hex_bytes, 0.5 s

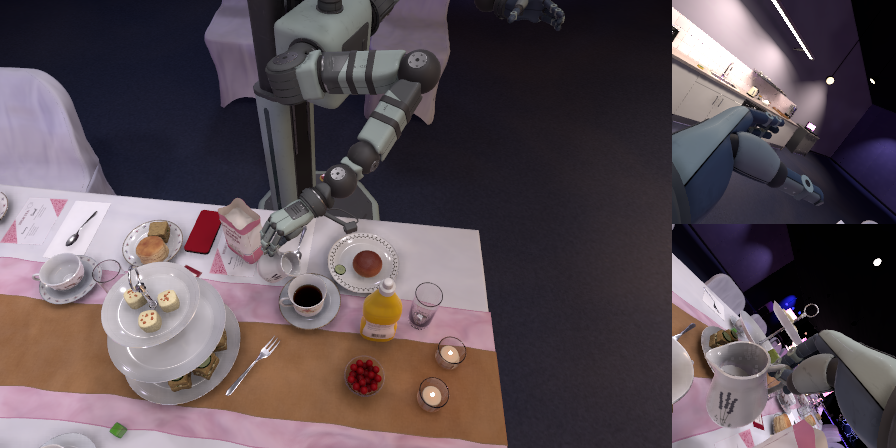R -122 717 476, -53 79 -31, -57 -60 -56, 0, tips 12 43 101, 18 40 104, 6 43 104, -10 36 102. L 447 451 921, -24 -6 -97, -96 18 22, 81, tips 13 10 103, 18 -89 104, 3 -89 105, -11 -90 102. Camera 867, 1 80 61, 100 -1 0

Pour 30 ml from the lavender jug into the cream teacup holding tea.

80180A8128157E47E8FFF7F280E7F2800818809800800800800800800800800800800800800000800800800800800800800800800800800800
